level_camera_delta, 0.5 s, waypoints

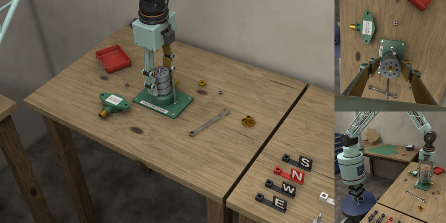R -94 914 1184, -1 100 0, 58 1 82, 76. Camera 997, -5 66 75, 100 8 0

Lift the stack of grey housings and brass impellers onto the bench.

R500509501500500500470
